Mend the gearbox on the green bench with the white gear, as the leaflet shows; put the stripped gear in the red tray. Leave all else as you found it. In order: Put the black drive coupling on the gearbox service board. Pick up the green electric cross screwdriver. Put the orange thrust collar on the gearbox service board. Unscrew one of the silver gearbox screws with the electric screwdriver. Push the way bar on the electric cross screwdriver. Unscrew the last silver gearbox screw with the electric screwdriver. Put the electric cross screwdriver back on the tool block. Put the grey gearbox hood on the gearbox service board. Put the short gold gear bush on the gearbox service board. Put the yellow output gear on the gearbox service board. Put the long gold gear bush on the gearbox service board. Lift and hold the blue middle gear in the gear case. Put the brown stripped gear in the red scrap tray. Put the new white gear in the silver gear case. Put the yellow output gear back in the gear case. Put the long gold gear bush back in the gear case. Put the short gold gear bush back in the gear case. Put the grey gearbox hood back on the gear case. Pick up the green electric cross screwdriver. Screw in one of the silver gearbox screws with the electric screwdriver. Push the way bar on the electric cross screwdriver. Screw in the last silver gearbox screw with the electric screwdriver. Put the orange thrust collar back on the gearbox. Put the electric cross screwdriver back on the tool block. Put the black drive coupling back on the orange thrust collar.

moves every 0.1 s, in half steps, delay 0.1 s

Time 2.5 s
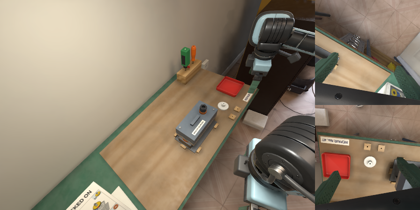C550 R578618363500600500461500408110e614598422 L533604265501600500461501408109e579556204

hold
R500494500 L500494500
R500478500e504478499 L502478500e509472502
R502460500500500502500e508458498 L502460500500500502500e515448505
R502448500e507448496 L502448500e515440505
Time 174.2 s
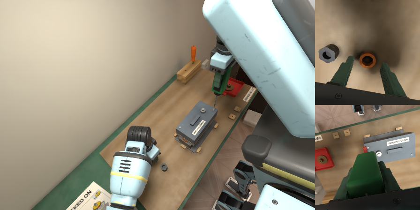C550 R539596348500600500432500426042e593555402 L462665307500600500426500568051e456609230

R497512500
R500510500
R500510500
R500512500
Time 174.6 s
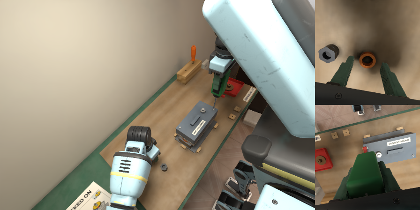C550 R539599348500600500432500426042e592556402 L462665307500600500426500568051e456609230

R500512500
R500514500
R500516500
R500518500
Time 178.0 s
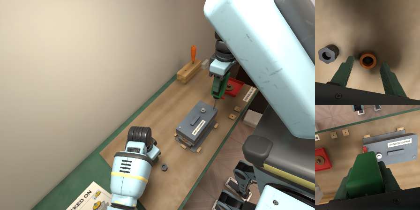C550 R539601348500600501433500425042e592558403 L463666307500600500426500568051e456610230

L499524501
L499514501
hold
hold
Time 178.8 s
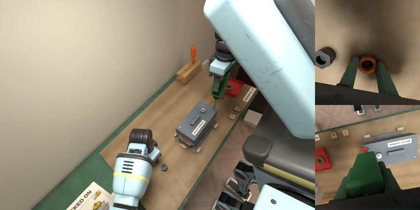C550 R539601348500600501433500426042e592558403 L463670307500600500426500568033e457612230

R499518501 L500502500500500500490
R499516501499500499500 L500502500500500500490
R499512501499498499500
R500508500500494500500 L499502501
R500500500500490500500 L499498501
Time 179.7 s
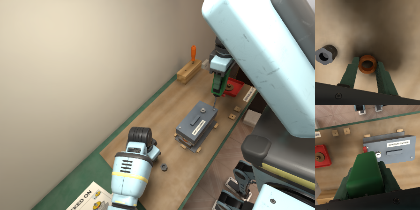C550 R539597348500600500438500422042e592557402 L463666307500600500426500568032e456611230

R487490557500502500500 L532418520
R483502583 L548418529
R481510595500502500500e532524520 L563426540
R479514599e532522517 L573438545e496472571
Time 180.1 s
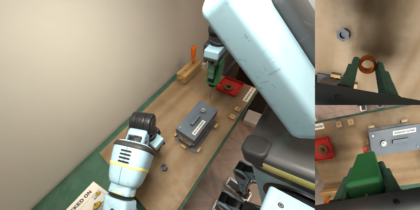C550 R536596362500600500437500423042e596559405 L470648312500600500426499567032e455605235

R479516599500502500500e525524515 L580450547e499458574
R479514602e519524512 L582456550e504446580
R478514601501502501500e514520509 L585462553e510448580
R478516601501504501500e507518507 L587468551e518466583
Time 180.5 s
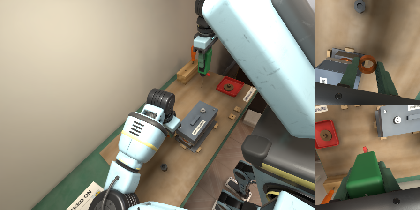C550 R532599384500600499436500423042e601565408 L488637323499600500426500568032e455597252

R478514601e501514504 L589472554e527480589
R479516602e494512503 L589476554e534470591
R478514601501502501500 L589480554e538458584
R478514601 L589482554e545466583
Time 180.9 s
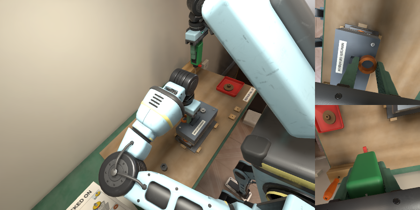C550 R527603407500600499434500425042e601568409 L507631334500600499426500568032e460589271

R478514601503502500500 L585490553e548484578
R478514601501502499500 L577502546e548496568
R477512594501502501500 L554516532
R480512585501502501500 L530528519
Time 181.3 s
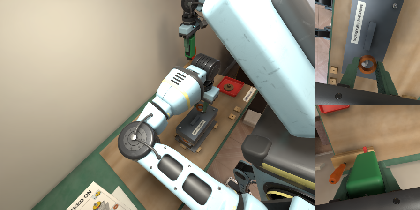C550 R523606429501600499433499426042e595570408 L525630345499600499426500568032e471584288

R484508563 L514528506
R488502538 L503522500
R493500517503500500500
L499504499
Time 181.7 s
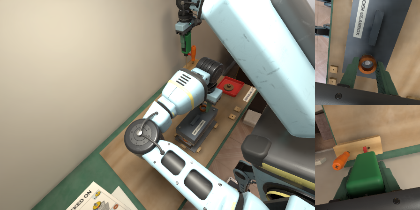C550 R520608441500600499432500426042e586571405 L528635346500600500426500568032e473587292

L500500500
hold
R500498500 L500500500
L500504500
L500508500
L500510500
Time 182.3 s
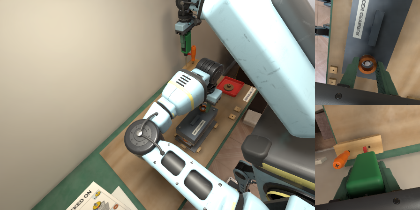C550 R520608441500600500432500426042e586571404 L528636346500600500426500568032e473588292

L501510499
L501510499
L500510500
L500510500
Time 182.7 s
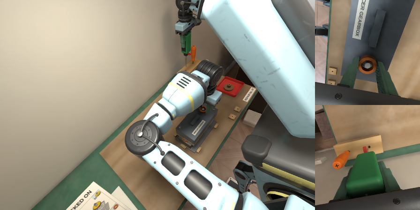C550 R520608441500600500432500426042e586571404 L528638346500600500426500568032e473589292

L500510500
L499510499
L499508499
hold
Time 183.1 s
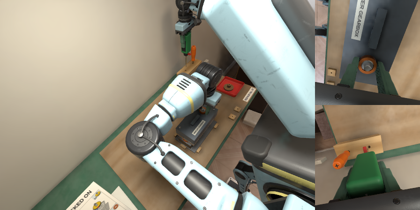C550 R520608441500600500432500426042e586571404 L528640346500600500426500568032e473591292

L500504500
hold
hold
L500500500
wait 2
R500496500
hold
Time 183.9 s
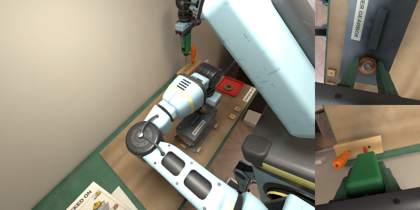C550 R520608441500600500432500426042e586571404 L528640346500600500426500568032e473591292

hold
hold
hold
L500500500500500500519
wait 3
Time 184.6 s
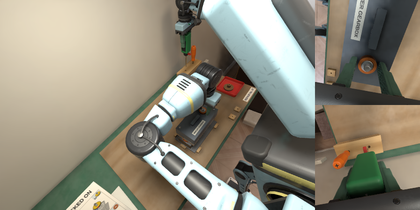C550 R520608441500600500432500426042e585571404 L528640346500600500426500568048e473591292

R499500499 L501498499
R496508496 L501492499
R493518493 L500484500
R495522494 L500468500
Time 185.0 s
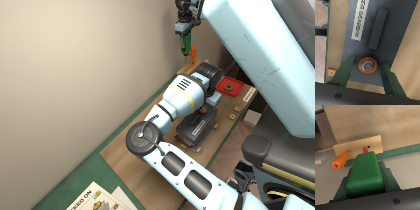C550 R520609441500600500432500426042e585571404 L528640346500600500426500568051e473590292

R499522499 L499458496
R501520499 L491460490
R501518499 L477468478
R500518500 L458484457
